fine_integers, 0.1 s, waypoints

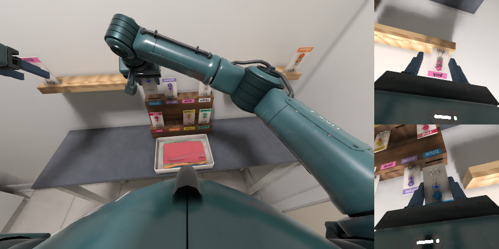R 544 143 301, 59 6 -80, -9 100 0, 55. L 465 463 366, 65 6 -75, -10 99 -1, 63. Base. Head 0 48. Camera 108 0 541, 67 0 -74, 0 -100 0
54393,14350,30068,-1137,25006,440,5458,46537,46261,36595,-1247,24223,394,6256,0,0,0,4,8358

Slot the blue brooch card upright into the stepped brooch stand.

55591,14385,29416,-1143,24253,506,5189,46637,47134,36900,-1264,24200,429,6256,2,-21,-1,-6,8333
